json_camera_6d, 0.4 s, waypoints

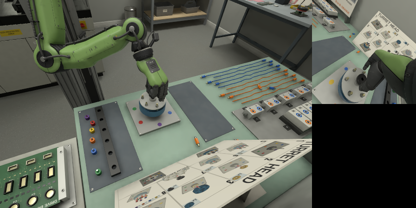R 1 -36 565, -6 67 74, 62 61 -50, 32, tips 6 11 124, 15 72 126, 7 44 74, -10 40 66. Base. Camera 1365, 5 -67 -74
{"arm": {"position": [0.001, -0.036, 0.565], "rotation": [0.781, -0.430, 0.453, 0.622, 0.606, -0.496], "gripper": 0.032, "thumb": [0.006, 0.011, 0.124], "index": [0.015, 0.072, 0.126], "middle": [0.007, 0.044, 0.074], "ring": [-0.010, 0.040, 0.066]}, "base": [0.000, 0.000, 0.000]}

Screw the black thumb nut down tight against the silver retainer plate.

{"arm": {"position": [0.001, -0.050, 0.577], "rotation": [0.726, -0.483, 0.489, 0.685, 0.563, -0.462], "gripper": 0.014, "thumb": [0.022, 0.029, 0.123], "index": [0.015, 0.072, 0.126], "middle": [0.006, 0.043, 0.074], "ring": [-0.010, 0.040, 0.065]}, "base": [0.001, 0.000, 0.002]}
